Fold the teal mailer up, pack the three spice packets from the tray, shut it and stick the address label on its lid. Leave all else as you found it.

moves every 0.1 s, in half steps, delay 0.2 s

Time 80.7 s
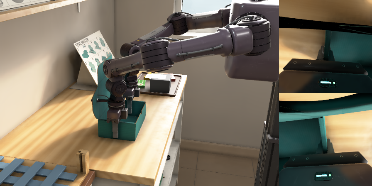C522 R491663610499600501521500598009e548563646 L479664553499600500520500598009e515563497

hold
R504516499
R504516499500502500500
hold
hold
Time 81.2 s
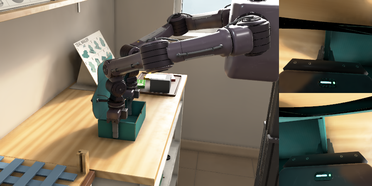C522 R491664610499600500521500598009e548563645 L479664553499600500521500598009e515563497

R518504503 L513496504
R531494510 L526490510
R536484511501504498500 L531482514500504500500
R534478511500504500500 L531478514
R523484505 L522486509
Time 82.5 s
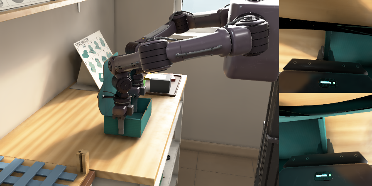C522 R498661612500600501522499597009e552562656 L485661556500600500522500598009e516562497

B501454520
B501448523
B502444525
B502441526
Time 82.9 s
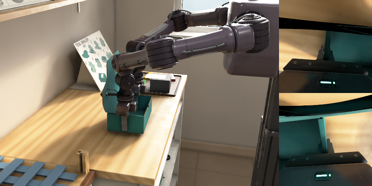C522 R498661624499600500517500599009e550562671 L489661567500600500516500599009e523562510

B502441526
B502443525
B502447524
B501453521
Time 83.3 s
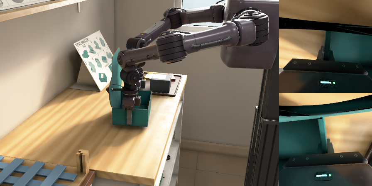C522 R498661638499600500510500600009e546562686 L492661581500600500509500600009e530562524

B501461517
B501470513
B500480510
B500491505
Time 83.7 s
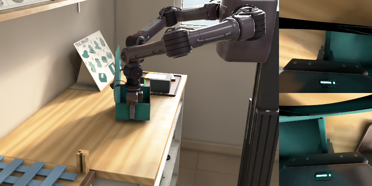C522 R497661653499600500503500600009e541562704 L495661595500600500502500600009e537562541

hold
hold
hold
hold
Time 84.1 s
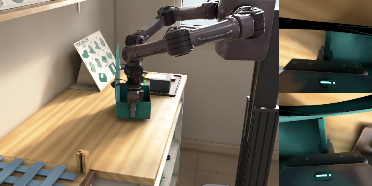C522 R496661654499600500502500600009e540562705 L495661596500600500501500600009e538562543

hold
R501506503 L501506503
R498514499 L501514498500500500500
R499516497 L499516497
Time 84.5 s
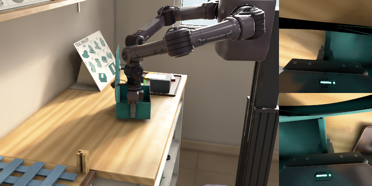C522 R496661654499600500502500600009e540562705 L495661596500600500501500600009e538563543

R498514499500500500521 L499514497500500500521
R500508500 L501508498
hold
hold
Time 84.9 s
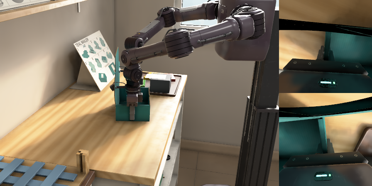C522 R496664654500600500501500600009e540563704 L494664596500600500501500600009e538564544

hold
hold
R504490499 L504488499
R504454499 L506454502
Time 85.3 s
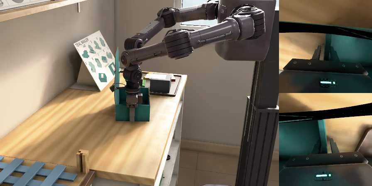C522 R495665654500600500501500600030e540564704 L494665596500600500501500600030e538564544

R504416499 L504416501
R504400501 L503398503500502500500e494448492
R504406499e496446507 L503406503e494438500
R504442499e496460499 L504444501e494454505
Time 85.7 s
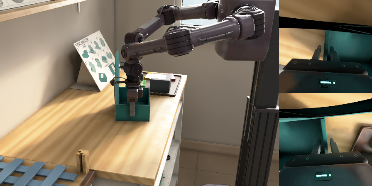C522 R496653653499600500501500600030e540557708 L495652596500600500501500600030e537557541

L502482501e495484509
R502500501
L500500500
hold
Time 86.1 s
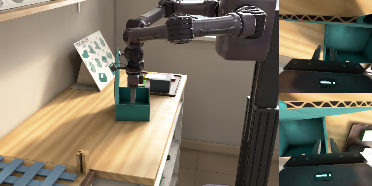C522 R496643653499600500501500600030e540552708 L495642597500600500502500600030e537551541

hold
L505498497
R504498501 L505498497
hold
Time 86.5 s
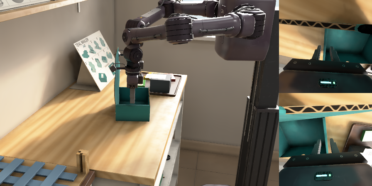C522 R496643653500600500501500600030e540552708 L495643597500600500502500600030e537551540

hold
R503498499500500500470 L503498499500500500470
R504498499
hold
hold
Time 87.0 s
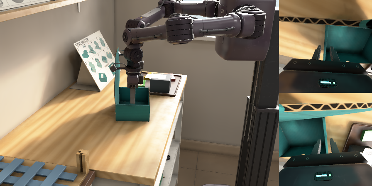C522 R496643653500600500501500600030e540552708 L495642596500600500502500600030e537551540

hold
R502500501
hold
L504500501
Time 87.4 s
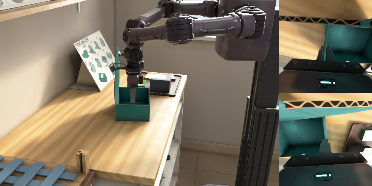C522 R496643653500600500501500600000e540552708 L495642596500600500502500600000e537551540

R502500501 L504502501
R503512499e495498490 L504512501e496502511
R503526499e494496486 L502526501e495500515
R502530501e494504486 L502530501e493506517
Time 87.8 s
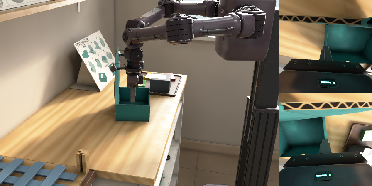C522 R496643653500600500501500600000e540551708 L495643596500600500502500600000e537551541

R502528501e495512488 L502528501e496510513
R501526503 L503524497
R503526503 L503524497498500499500
hold
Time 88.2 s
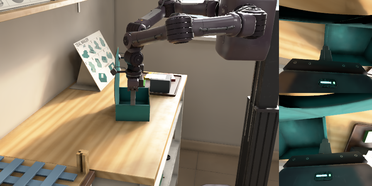C522 R496647653499600500502500600000e539551706 L495647597499600501502499600000e537550542

L503524497
hold
hold
R503518505501500498540 L503516497
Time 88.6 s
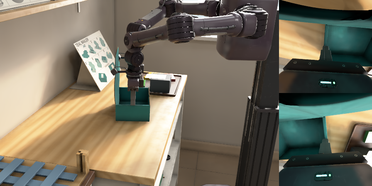C522 R496647653499600500501500600000e539551706 L495647597499600500502500600000e536551543

R505486510501500498540 L504480493
R507450519501498498540e508462521 L506442487501502498500e507458483
R511442526499484502540e512446527 L509434484500516500500e509444480
R521462534499470502540e513462525 L517454478499530502500e509458484
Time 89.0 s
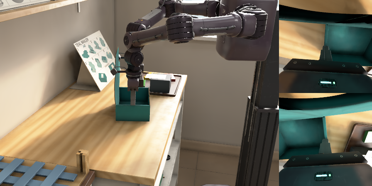C522 R496645654501600500501500600002e540548709 L495644596500600500502500600000e537547540

R522484543500466500540e516482530 L519472472500536500500
R516496549500464500540e516488528 L513478471500538500500
R511502552500464500528 L508484467500536500500
R511502552501466498500 L508486467500536500500
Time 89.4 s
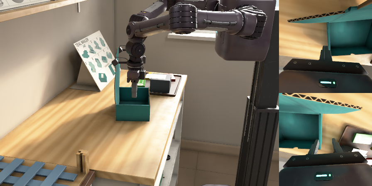C522 R499637663499600500479500598059e544541717 L498634590500600500524500597000e540539535

R514500550500466500500 L512482468500536500500
R517500552500464500500 L515482467498536499500
R519498554500464500500 L515482467498536499500
R515498553500466500500 L515482467500536500500
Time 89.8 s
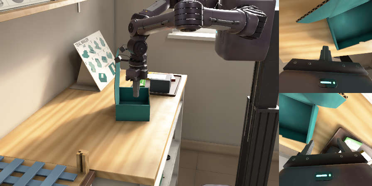C522 R501638673500600500457500590080e549540723 L499631584500600500548500588000e543537530

R511502552500466500500 L510480469500536500500
R509502551502466501500 L507480471500536500500e512484489
R507502552502464501500 L503476471500536500500e514478488
R505502552500464500500 L502472473500536500500
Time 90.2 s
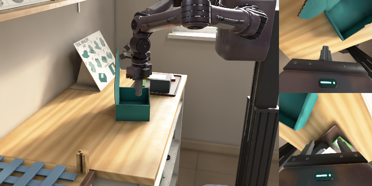C522 R504638686500600499431501573080e556539732 L501627576499600500573500568000e549533523

R504502554500466500500 L501470475500536500500
R504502554500466500500 L499470477500538500500
R504504554500466500500 L499470477500536500500
R503504551500464500500 L496470478498536499500
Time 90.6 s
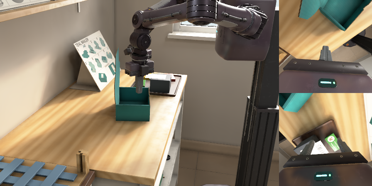C522 R504639698500600500414500551080e561538736 L501621571499600500589500545000e552529520

R503502551500464500500 L496468478498536499500
R502502553501466503500 L496468478500536500500
R505504552502466501500 L499468477500536500500
R506502548500468500500e512512510 L500470479500534500500e509474505
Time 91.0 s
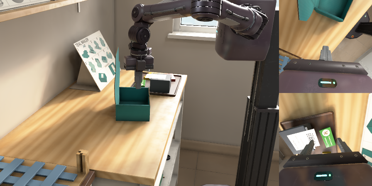C522 R504640708501600499404501529080e564538739 L500615566500600500598500522000e554526519

R504500528500480500500e506512506 L500482487500520500500e504476508
R503500509 L501494496500506500500
hold
hold
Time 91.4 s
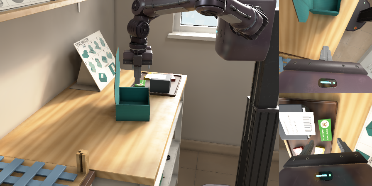C522 R505641718500600500400500507080e568540742 L500609562500600500600500498000e557521518

hold
hold
hold
R503498499 L503498499
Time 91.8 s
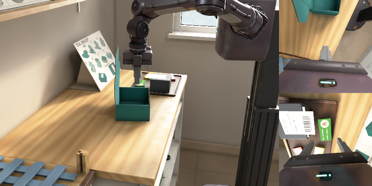C522 R505641718500600500400500507080e568540742 L499609562500600500600500498000e557521518

R501498498
hold
hold
hold
R503534505500498500497
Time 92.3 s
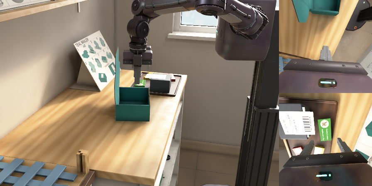C522 R505641718500600500400500508080e568540742 L499609562500600500600500499000e557521518

R503568511e483542493
R501582509e480548491
R501578503e478538483
R503560499499500502497e477526486
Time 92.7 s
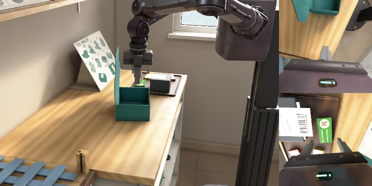C522 R505653720501600500400501507077e565546740 L499609562500600500600500499000e557521518

R504538499
R503514499
hold
R503498499
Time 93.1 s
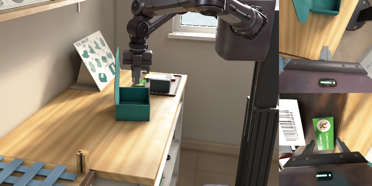C522 R505663720501600499400501507074e563550739 L499609562500600500600500499000e557522518

R502498501502500501497
hold
R503498499500500500497
hold
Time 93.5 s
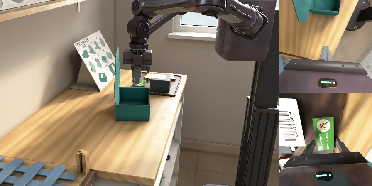C522 R505663720500600500400500507071e563550739 L499609562500600500600500499000e557522518

R503498499500500500497
hold
R503498499500500500497
hold
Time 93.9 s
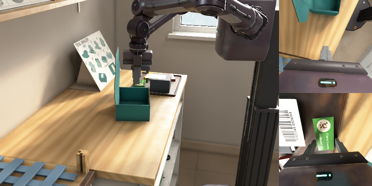C522 R505663720500600500400500507065e563550739 L499609562500600500600500498000e557522518

R503498499500500500497
hold
R503498499500500500497
hold
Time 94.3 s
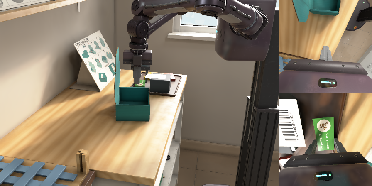C522 R505663720501600500400501507059e563550739 L499609562500600500600500499000e557522518

R502498501499500502497
hold
R502500501500500500497
R503500499
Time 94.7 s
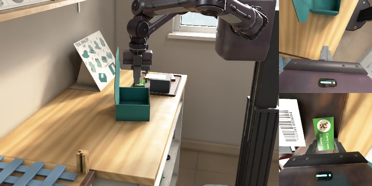C522 R505663720500600500400500507057e563550739 L499609562500600500600500499000e557522518

hold
hold
hold
R496464499500500500497
R491428501
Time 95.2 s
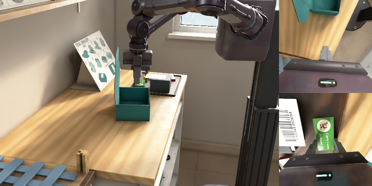C522 R505663720500600500400500507057e563550739 L499609562500600500600500499000e557522518

R494404500
R501400496500502500500
R501418484500510500500
R499442470500518500500
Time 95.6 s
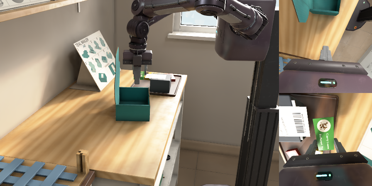C522 R503644720500600500400500507057e567544742 L499609562500600500600500499000e557522518

R499470458500528500500e481486486
R495490448500534500500
R497498442501536498500
R499500443501536498500
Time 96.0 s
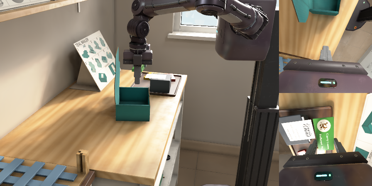C522 R502636711500600500404500527057e566541740 L499609562500600500600500498000e557521518

R499500443499536502500
R499500443499536502500
R498500445500536500500
R497500444500536500500
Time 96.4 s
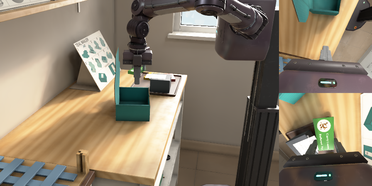C522 R501637698500600500415500553057e560542736 L499609562500600500600500499000e557521518

R497500444498538499500
R499500443498538499500e467494465
R501498444500536500500e468484463
R502496446500536500500e470494463
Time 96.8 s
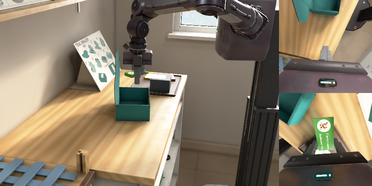C522 R500637686500600499434501575057e554543730 L499609562500600500600500499000e557521518

R503498444500536500500
R503500444499536502500e473498464
R505500445499538502500e474494462
R505496445500538500500e474502462
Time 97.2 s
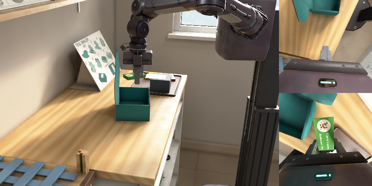C522 R500637673500600500457500590057e549541723 L499609562500600500600500499000e557522518

R505498445500536500500e475506461
R503500444498536499500
R503498444498534499500
R503498438500530500500
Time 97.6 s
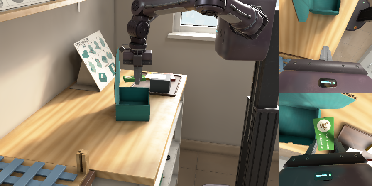C522 R501637661500600500485500599057e544542716 L499609562500600500600500499000e557522518

R501498423500518500500
R498498405499506502500
R497498396e471502405
R497498396
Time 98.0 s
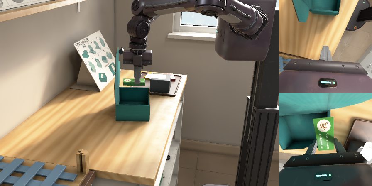C522 R501637646500600500499500600057e540544707 L499609562500600500600500498000e557522518

R497498396
R499506403
R501538431
R500572460
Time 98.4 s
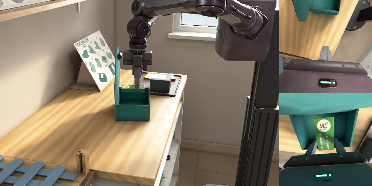C522 R500638620500600500499500600057e534546682 L499609562500600500600500499000e557522518

R500594485
R500596500
R503574505
R503546503500500500511
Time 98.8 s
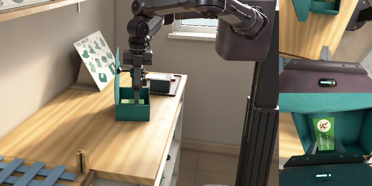C522 R499654614500600500499500600057e535555674 L499609562500600500600500498000e557522518

R504522501
hold
R503498505
hold
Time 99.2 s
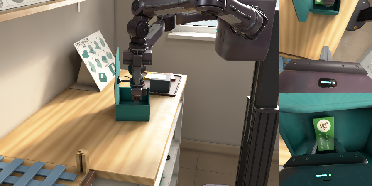C522 R499663614500600500499500600064e536562670 L499609562500600500600500499000e557522518

hold
hold
hold
hold
hold
